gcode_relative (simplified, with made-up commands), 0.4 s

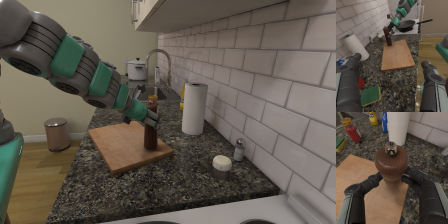R 593 -269 130, 69 35 -63, 45 -89 0, 36, tips 0 -27 145, 12 27 146, -12 27 147. L 518 140 242, 11 -92 -38, -96 -1 -27, 126, tips 0 75 145, 12 -74 147, -12 -74 147. Camera 335 -809 380, 49 80 -33, 86 -51 4

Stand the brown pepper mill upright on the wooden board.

T1 G91 G1 X0.1 Y0.4 Z-9.5 A0.0 B0.0 C0.0 S21.7
